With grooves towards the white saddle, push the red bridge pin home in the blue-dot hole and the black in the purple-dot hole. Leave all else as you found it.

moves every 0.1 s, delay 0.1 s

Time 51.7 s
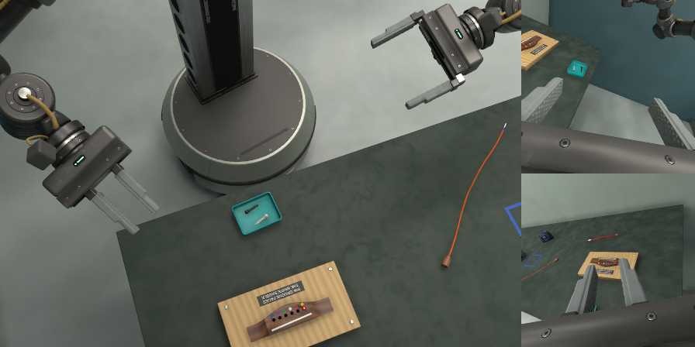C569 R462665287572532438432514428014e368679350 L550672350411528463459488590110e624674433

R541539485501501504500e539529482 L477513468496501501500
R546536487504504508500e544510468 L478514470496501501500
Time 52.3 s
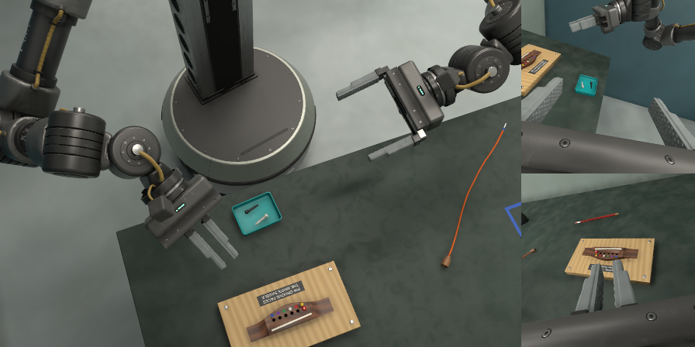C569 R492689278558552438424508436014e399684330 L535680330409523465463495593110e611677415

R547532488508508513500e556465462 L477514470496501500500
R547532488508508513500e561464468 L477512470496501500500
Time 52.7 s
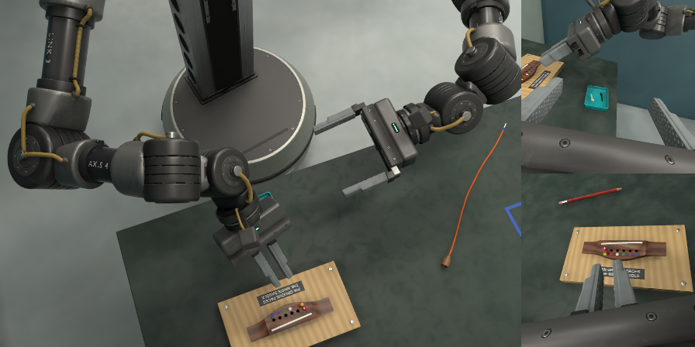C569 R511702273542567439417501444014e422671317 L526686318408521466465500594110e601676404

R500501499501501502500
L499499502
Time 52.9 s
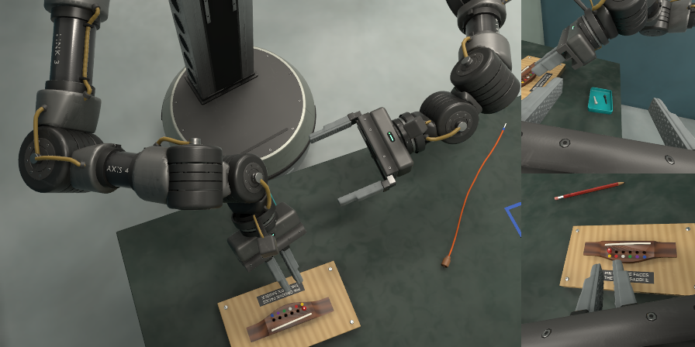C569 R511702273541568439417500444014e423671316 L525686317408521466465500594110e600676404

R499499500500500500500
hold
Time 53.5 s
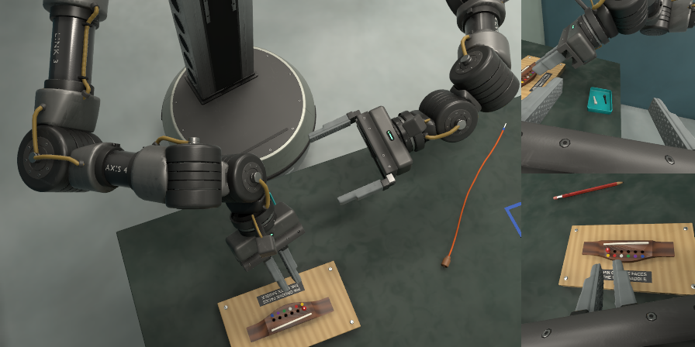C569 R511702273541568439417500444014e423670316 L525686318408521466465500594110e601676404

hold
R500499500
hold
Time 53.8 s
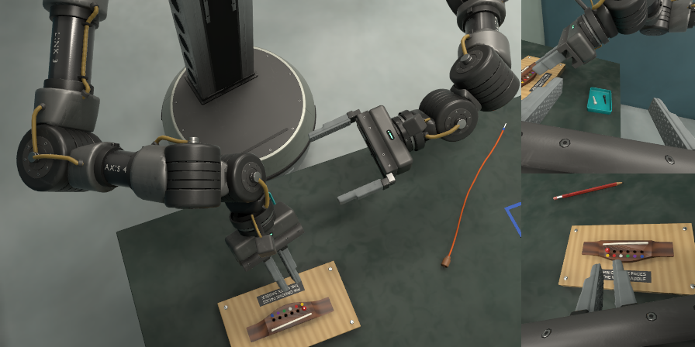C569 R511702273541568439417500444014e423670316 L525686318408521466465500594110e601676404

hold
R505503492
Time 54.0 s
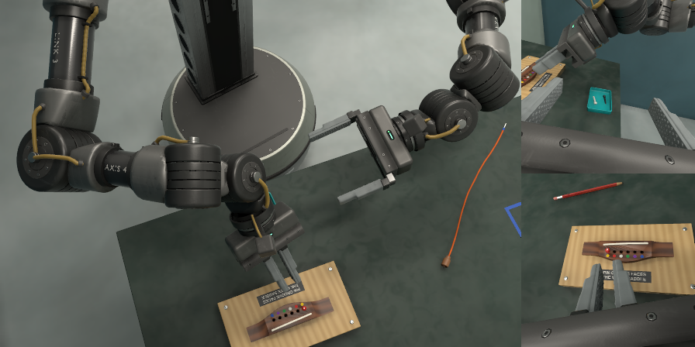C569 R511702273541568439417500444014e423670316 L525686318408521466465500594110e601676404

R511506483
R514507480
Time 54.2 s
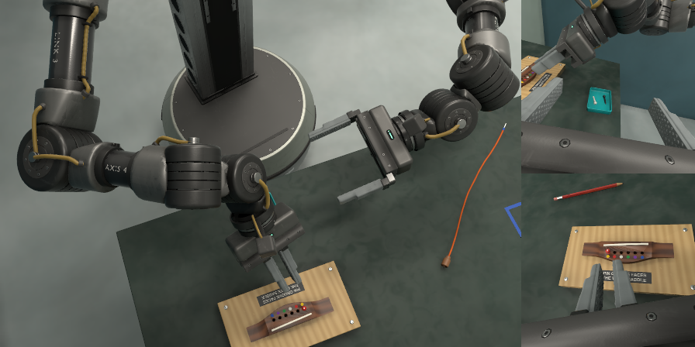C569 R512703270540568439417500444014e425671316 L525686318408521466465500594110e601676404

R513506481
R510507485
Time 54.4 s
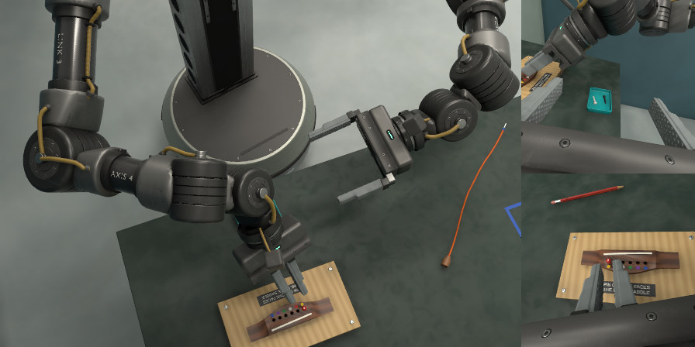C569 R515704267540569439417500444014e426671316 L525686318408521466465500594110e601676404

R507508490
R504509495
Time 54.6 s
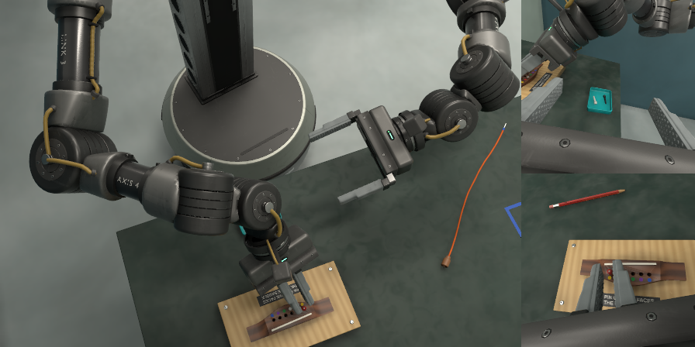C569 R517706263540569439417500444014e428671316 L525686318408521466465500594110e601676404

R502509499
R500507500
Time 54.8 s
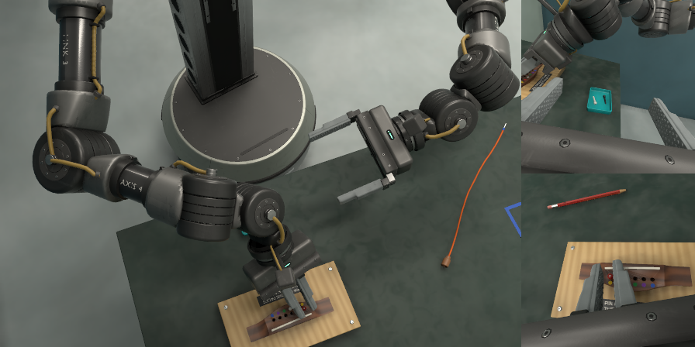C569 R518707262540569439417500444014e428672316 L525686318408521466465500594110e601676404

R500504500
hold
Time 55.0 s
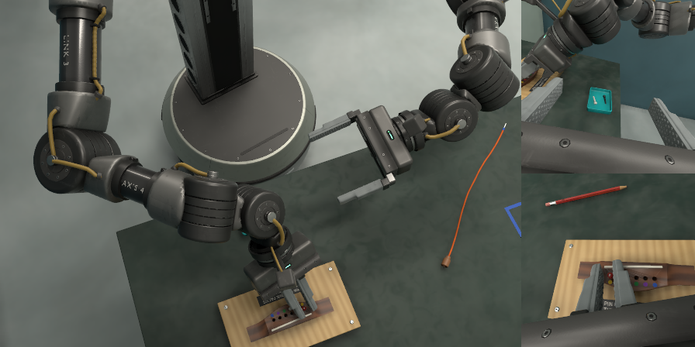C569 R518709262540568439417500444014e428673317 L525686318408521466465500594110e601676404

hold
hold
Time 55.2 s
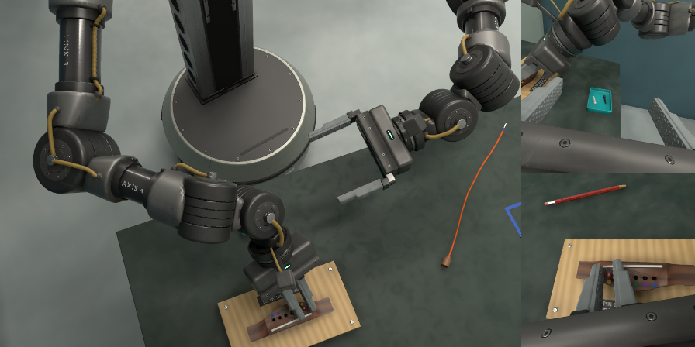C569 R518709262541568439417500444014e428673317 L525686318408521466465500594110e601676404

hold
hold
R500500501
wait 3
R500500500500500500486
hold
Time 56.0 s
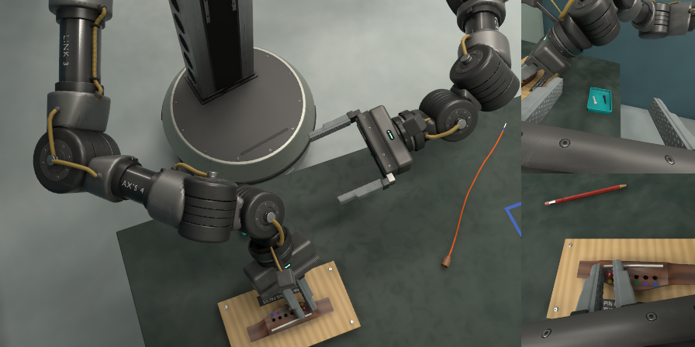C569 R518710262541568439417500444014e428673317 L525686318408521466465500594110e601676404

hold
hold
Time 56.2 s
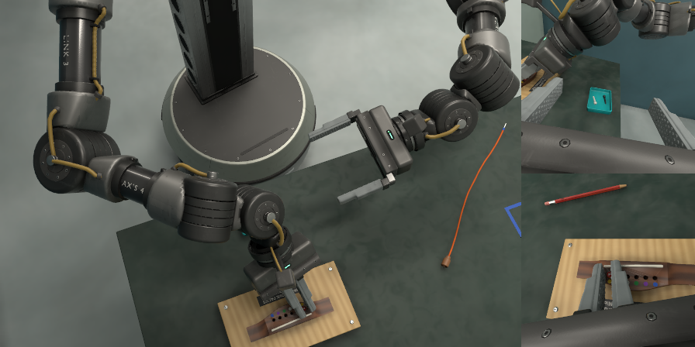C569 R518710262540568439417500444007e428673317 L525686318408521466465500594110e601676404

hold
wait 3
R501495500
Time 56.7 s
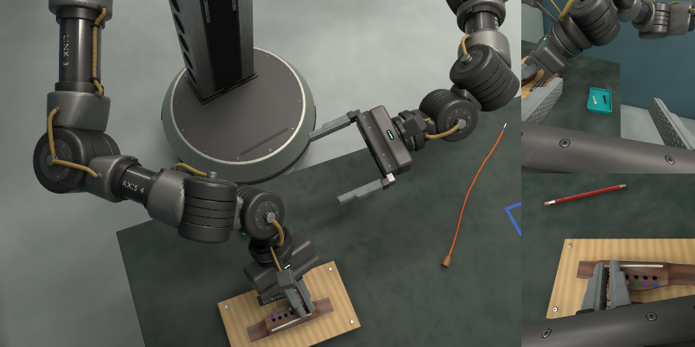C569 R518710262540568439417500444006e428673317 L525686318408521466465500594110e601676404

R501490500
R500483500
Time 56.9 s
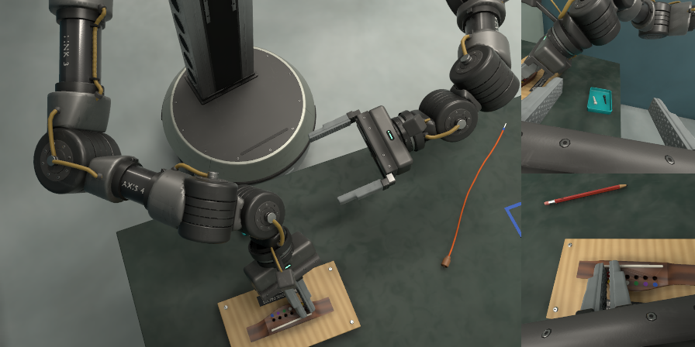C569 R518709262540569440417500444006e428673317 L525686317408521466465500594110e601676404

R500477500
R499479500
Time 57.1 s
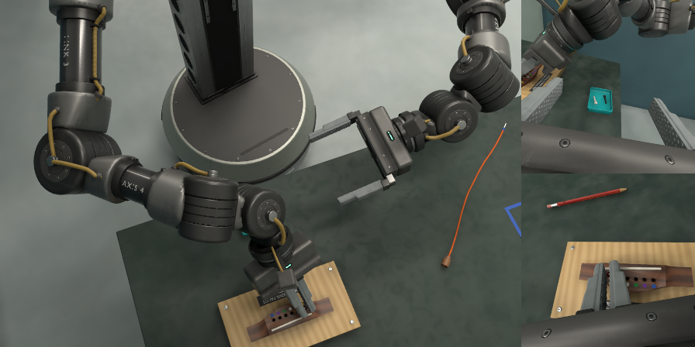C569 R518706262540569440417500444006e429672316 L525686317408521466465500594110e601676404

R496486499
R486493495
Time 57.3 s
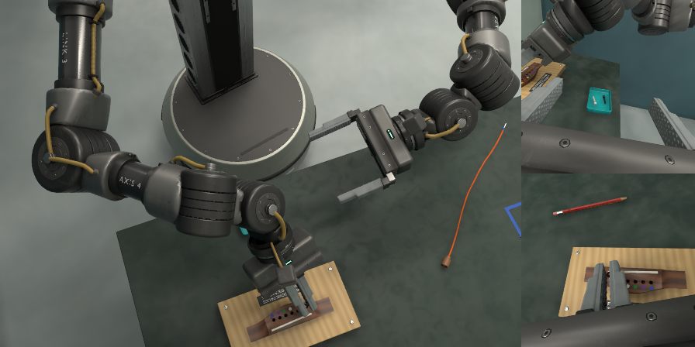C569 R518702262541568439417500444006e429669315 L525685318408521466465500594110e601676404

R476497491
R471501490
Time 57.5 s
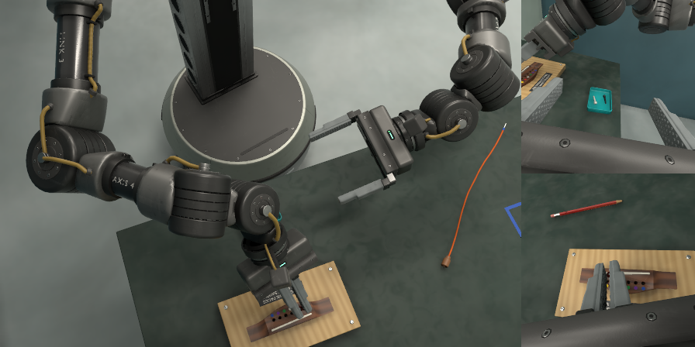C569 R513700260540568439417500444006e425668315 L525686318408521466465500594110e601676404

R472504490
R483507494
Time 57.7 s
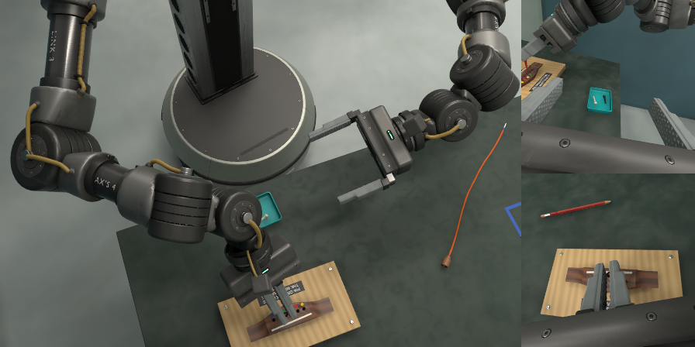C569 R507701258541568439417500444006e419668316 L525686318408521466465500594110e601676404

R494507498
hold
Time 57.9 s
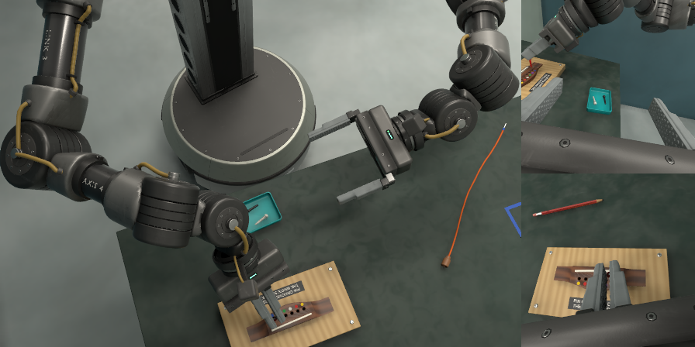C569 R505703258541568439417500444006e418669316 L525686318408521466465500594110e601676404

hold
hold
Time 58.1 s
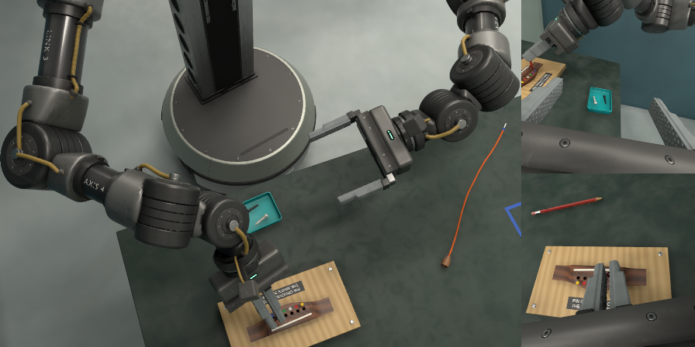C569 R505703258541568439417500444006e418669317 L525686318408521466465500594110e601676404

hold
R500501500
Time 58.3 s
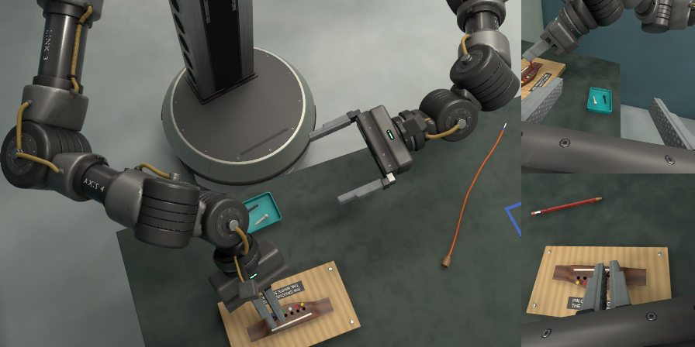C569 R505703258541568439417500444006e418669317 L525686318408521466465500594110e601676404

R500503500
R500504500
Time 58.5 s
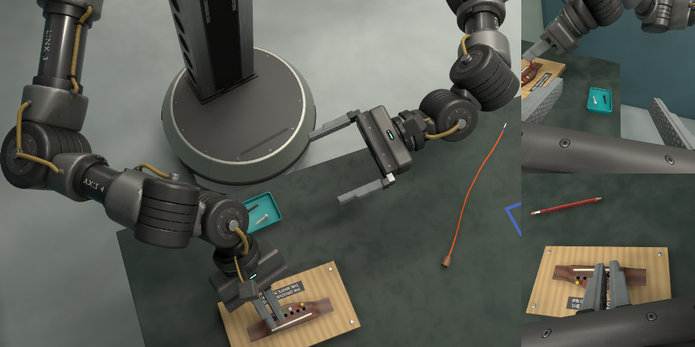C569 R505703258541568439417500444006e418669317 L525686318408521466465500594110e601676404

R500504500
R500504500
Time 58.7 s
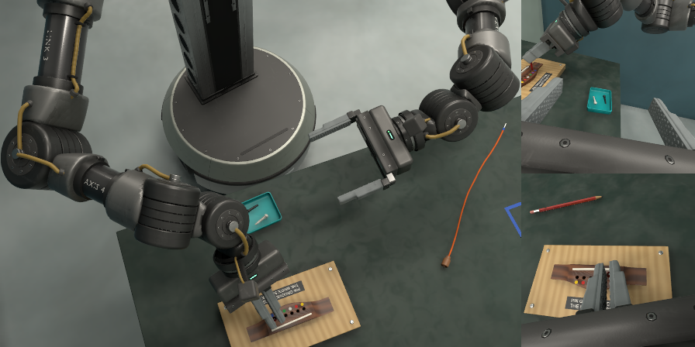C569 R505704258540568439417500444006e417670317 L525686318408521466465500594110e601676404

hold
hold
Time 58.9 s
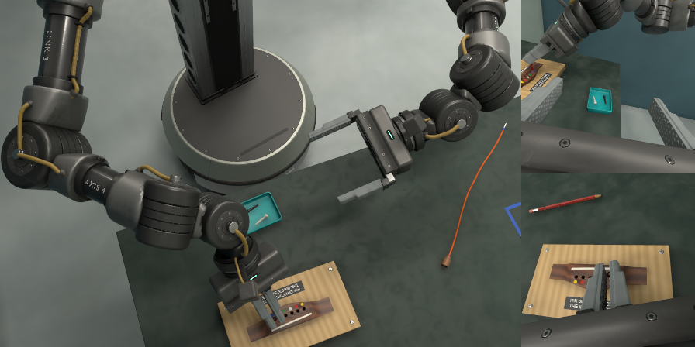C569 R505705258541568439417500444006e417670317 L525686318408521466465500594110e601676404

hold
R500502500
R500505500
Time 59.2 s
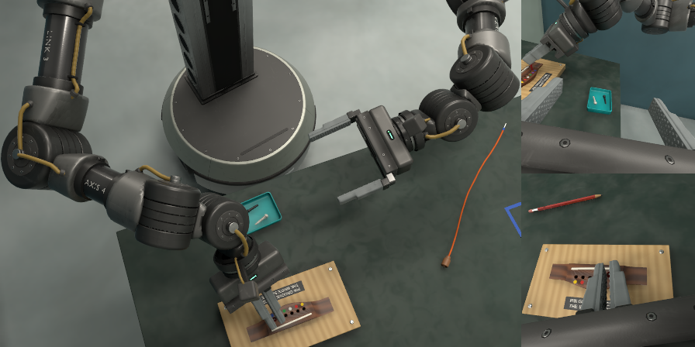C569 R505705258541568439417500444006e417670317 L525686318408521466465500594110e601676404

R500507501
R500508501
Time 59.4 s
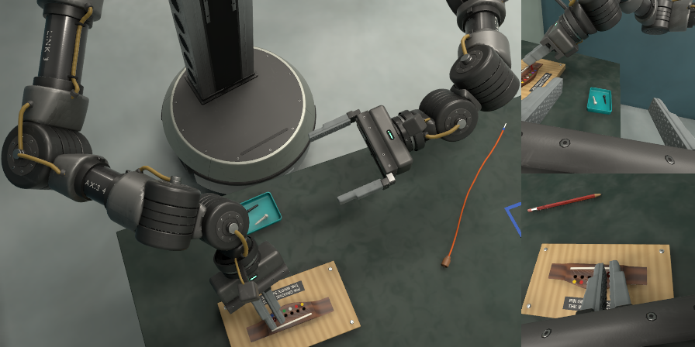C569 R505706258541568439417500444006e417671317 L525686318408521466465500594110e601676404

R500510500
R500510500
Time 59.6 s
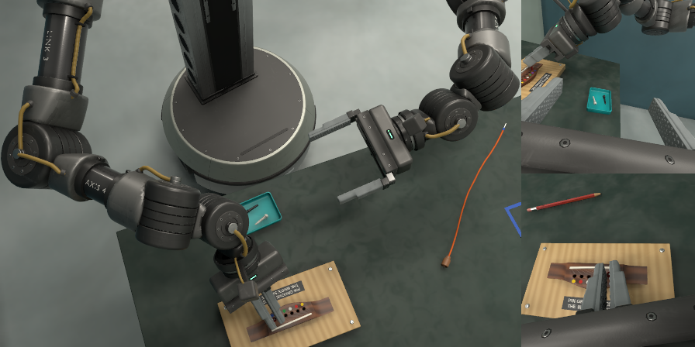C569 R505707258541568439417500444006e417671318 L525686318408521466465500594110e601676404

R500511500
R500514500
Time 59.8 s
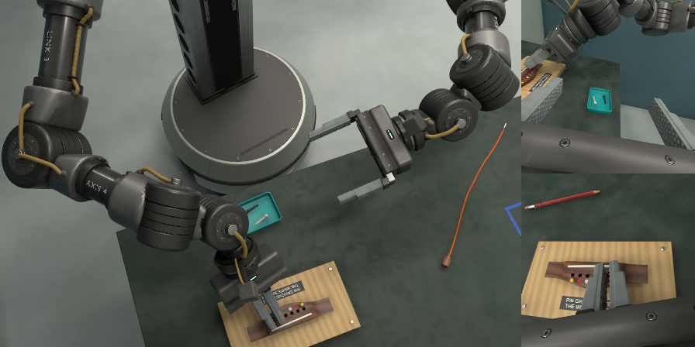C569 R505708258541568439417500445006e416672318 L525685318408521466465500594110e601676404

R500514500
hold
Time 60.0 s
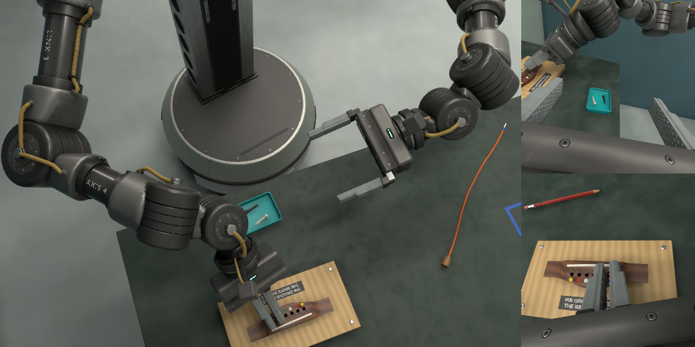C569 R505710258541567438417500445006e416673318 L525685318408521466465500594110e601676404

hold
R500504500
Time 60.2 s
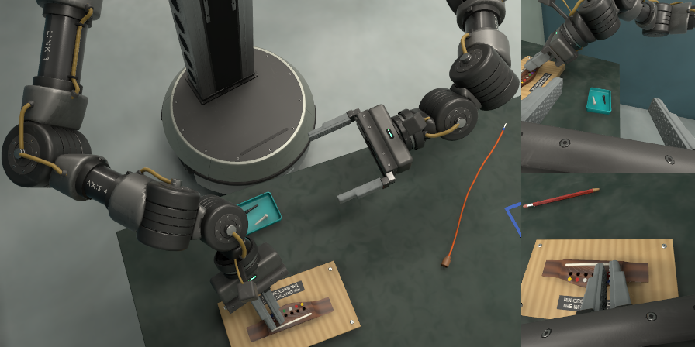C569 R505710258541567438417500445006e416673318 L525685318408521466465500594110e601676404

R500500500
R500499500
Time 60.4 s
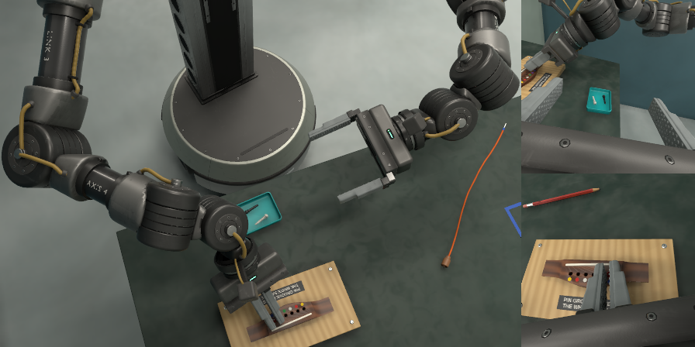C569 R505710258541568439417500444006e416672318 L525686318408521466465500594110e601676404

hold
hold
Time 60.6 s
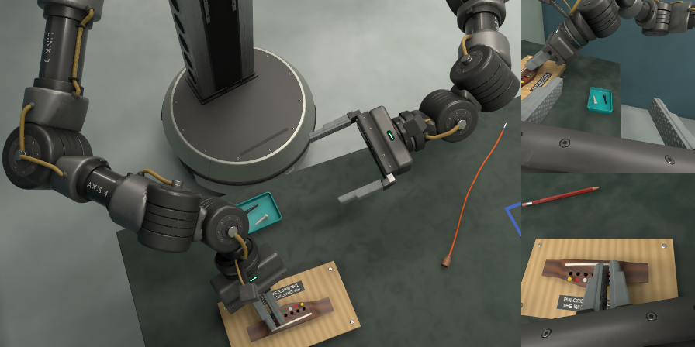C569 R505710258541568439417500444006e416672318 L525686318408521466465500594110e601676404

R500499500500500500510
R500499500500500500507
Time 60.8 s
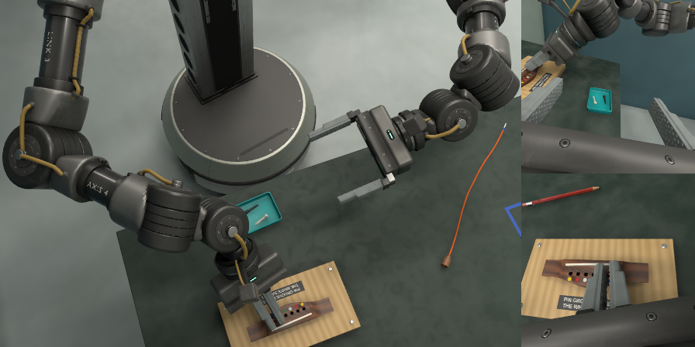C569 R505710258541568439417500444006e417672318 L525686318408521466465500594110e601676404

hold
hold
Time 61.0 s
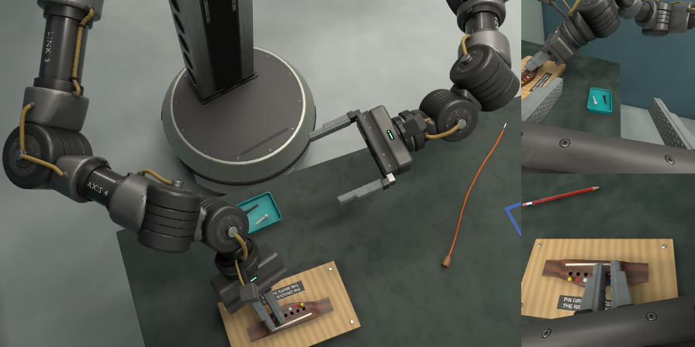C569 R505709258541568439417500444013e417672318 L525686318408521466465500594110e601676404

R500495501
R500487501
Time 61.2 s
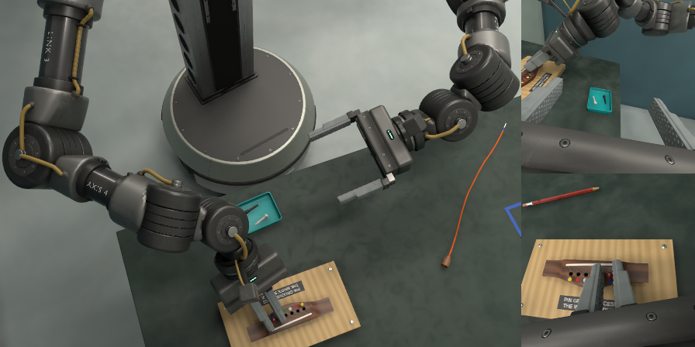C569 R505709258541568439417500444013e417672318 L525686318408521466465500594110e601676404

R498482506501495501500
R494483516502487503500
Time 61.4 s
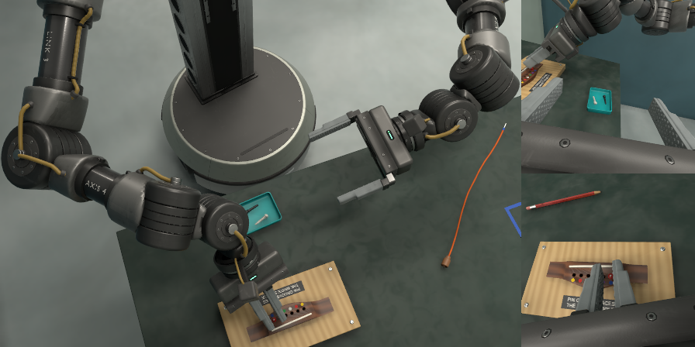C569 R505705259542569441418500442013e416670317 L525686318408521466465500594110e601676404

R489486528504476504500
R484488539505466505500
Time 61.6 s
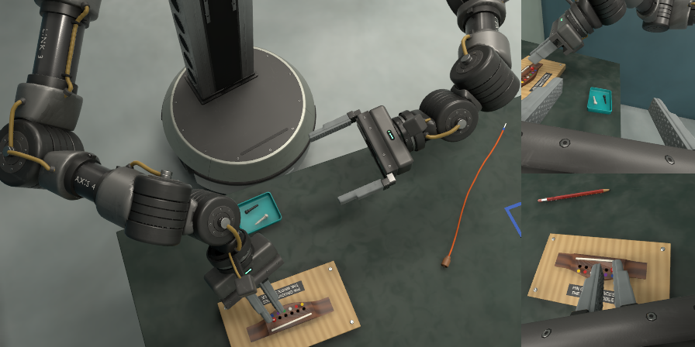C569 R503702264548571449429499430013e412667317 L525686318408521466465500594110e601676404

R480492547505459504500
R480498550504457501500
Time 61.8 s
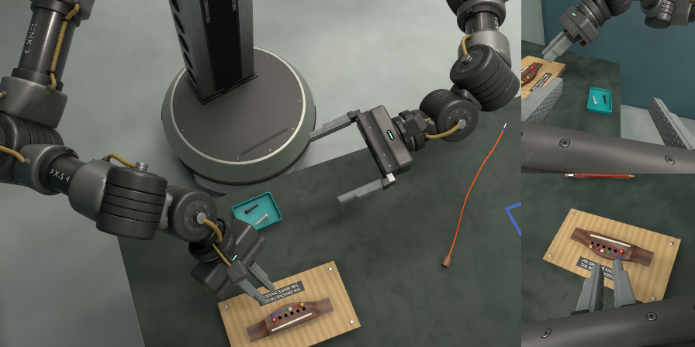C569 R499700274558575467451499413013e404663318 L525686318408521466465500594110e601676404

R480505551503456498500 L500500500
R480511550502457495500
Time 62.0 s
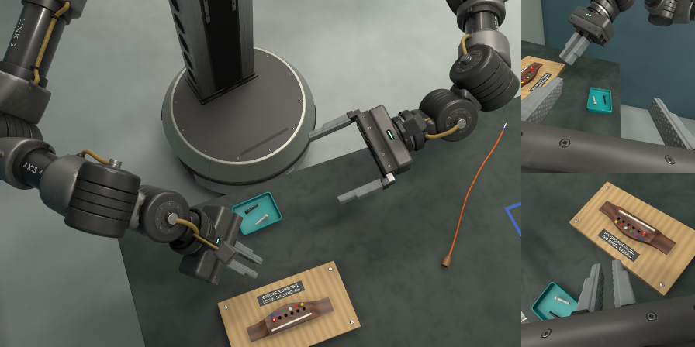C569 R495701284566575488481501402013e397663321 L525686318408521466465500594110e601676404

R479516550501458492500
R478519550501458489500
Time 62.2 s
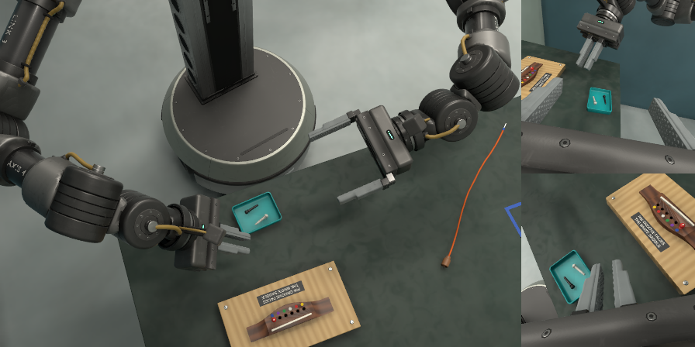C569 R490704295570571509511502401013e392663323 L525686318408521466465500594110e601676404

R482516539501467489500
R491508520501483494500
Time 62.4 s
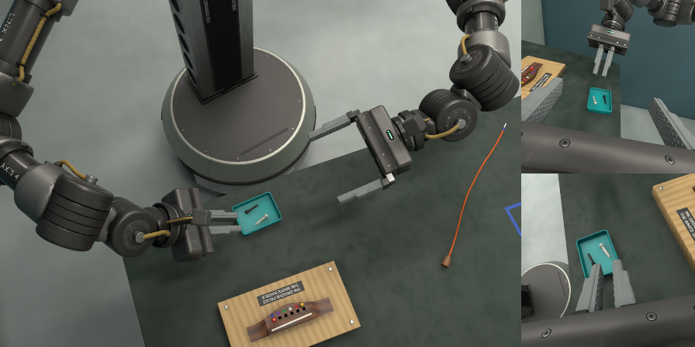C569 R486707303571565527536500407013e390664325 L525686318408521466465500594110e601676404

hold
R501500501
